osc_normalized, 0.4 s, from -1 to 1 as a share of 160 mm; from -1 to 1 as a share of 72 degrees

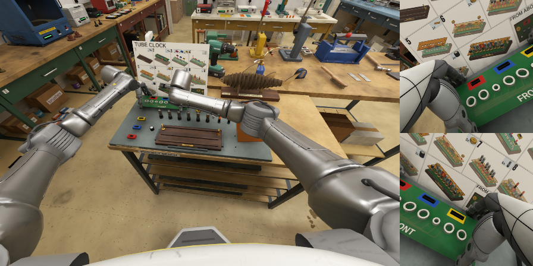R 797 53 42, 3 12 -99, 98 -19 0, 104, tips 9 -10 133, 25 112 135, 6 113 135, -11 113 131. L 836 262 43, -1 -12 -99, -98 18 -1, 104, tips 9 10 133, 25 -112 135, 7 -113 135, -11 -113 131. Base. Head -4 50. Camera 135 -4 554, 64 -5 -77, -7 -100 0

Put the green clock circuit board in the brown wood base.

[0.001, 0.002, -0.023, 0.000, 0.000, 0.000, -1.00, 0.000, 0.000, 0.000, 0.000, 0.000, 0.000, 0.000, 0.000, 0.000, 0.000, 0.000, 0.000, 0.003, 0.000, -0.023, 0.000, 0.000, 0.000, -1.00, 0.000, 0.000, 0.000, 0.000, 0.000, 0.000, 0.000, 0.000, 0.000, 0.000, 0.000, 0.000, 0.000, 0.000, 0.000, 0.000, 0.000]
